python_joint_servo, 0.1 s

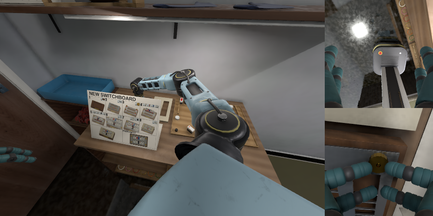R joints 79 54 -101 64 -85 64 68, 549 -415 43, 7 4 -100, -51 86 0, 14, tips 18 -15 107, 19 15 107, -19 10 107, -19 -10 107. L joints 118 30 -115 84 -65 83 -42, 522 143 271, 0 0 -100, 0 -100 0, 112, tips 19 66 131, 19 -66 131, -19 -66 131, -19 66 131. Torso joints 704. Base. Head -54 46. Camera 100 -65 626, 40 -57 -72, -81 -58 0
right.servo_j([1.373, 0.950, -1.766, 1.112, -1.485, 1.124, 1.186])
right.gripper.move(0.014)
right.move_thumb(0.018, -0.015, 0.107)
right.move_index(0.019, 0.015, 0.107)
right.move_middle(-0.019, 0.010, 0.107)
right.move_ring(-0.019, -0.010, 0.107)
left.servo_j([2.051, 0.520, -2.003, 1.472, -1.140, 1.448, -0.736])
left.gripper.move(0.112)
left.move_thumb(0.019, 0.066, 0.131)
left.move_index(0.019, -0.066, 0.131)
left.move_middle(-0.019, -0.066, 0.131)
left.move_ring(-0.019, 0.066, 0.131)
torso.move(0.704)
base.move(0.000, 0.000, 0.000)
head.move(-0.949, 0.799)

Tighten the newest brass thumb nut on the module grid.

right.servo_j([1.362, 0.950, -1.768, 1.107, -1.489, 1.102, 1.290])
right.gripper.move(0.000)
right.move_thumb(0.018, -0.013, 0.108)
right.move_index(0.019, 0.012, 0.107)
right.move_middle(-0.019, 0.009, 0.107)
left.servo_j([2.050, 0.516, -2.002, 1.467, -1.139, 1.450, -0.737])
head.move(-0.946, 0.799)
